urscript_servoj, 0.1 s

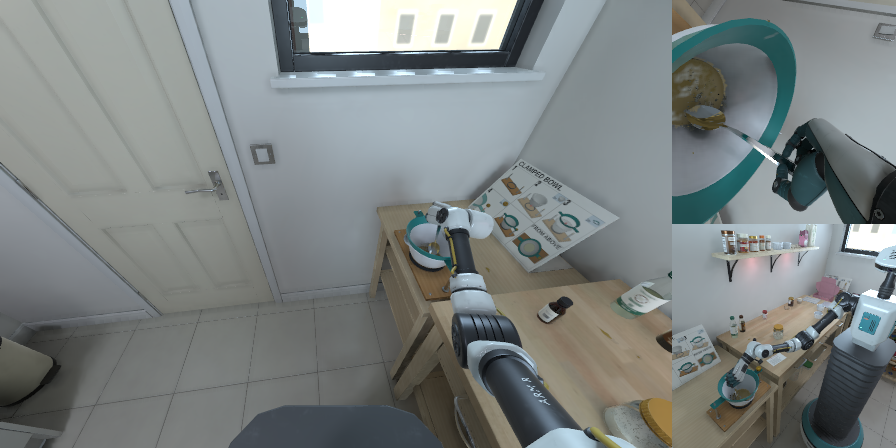R joints 41 16 62 28 -45 -100, 723 -396 186, 71 -53 -46, 51 84 -19, 4, tips 17 33 107, 18 59 108, 7 44 65, -10 42 57, -22 41 52. Torso joints 429. Base. Head 0 41. Camera 80 -4 719, 75 0 -66, 0 -100 0
servoj([0.7235, 0.2813, 1.0879, 0.4943, -0.7876, -1.7402])
rq_move(245)
set_thumb([0.017, 0.033, 0.107])
set_index([0.018, 0.059, 0.108])
set_middle([0.007, 0.044, 0.065])
set_ring([-0.010, 0.042, 0.057])
set_little([-0.022, 0.041, 0.052])
set_torso([0.429])
set_base([0.000, 0.000, 0.0000])
set_head([-0.0008, 0.7193])

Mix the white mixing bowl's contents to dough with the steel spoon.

servoj([0.6364, 0.2888, 1.2337, 0.4649, -0.8482, -1.6731])
rq_move(255)
set_thumb([0.017, 0.035, 0.104])
set_index([0.019, 0.053, 0.105])
set_ring([-0.011, 0.042, 0.057])
set_little([-0.021, 0.041, 0.052])
set_base([0.000, 0.000, 0.0004])
